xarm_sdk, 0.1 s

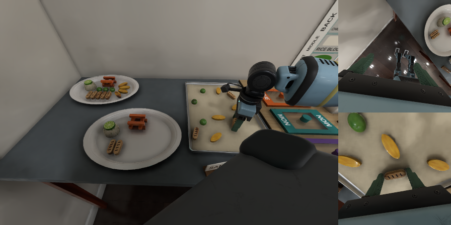R 333 -455 20, 0 0 -100, 57 -82 0, 62. L 374 256 310, -1 0 -100, 0 -100 0, 110. Base. Head -32 45. Camera 186 -43 423, 60 -37 -71, -53 -85 0
right.set_servo_cartesian([333.1, -455.4, 19.6, 179.9, 0.0, 34.5])
right.set_gripper_position(480)
left.set_servo_cartesian([373.6, 255.6, 310.3, 179.9, 0.4, 0.1])
left.set_gripper_position(850)
base.move(0.0, 0.0, 0.0)
head.move(-31.9, 45.4)

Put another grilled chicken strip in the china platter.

right.set_servo_cartesian([332.9, -455.4, 19.5, 179.5, -0.1, 34.5])
right.set_gripper_position(459)
head.move(-31.8, 45.4)
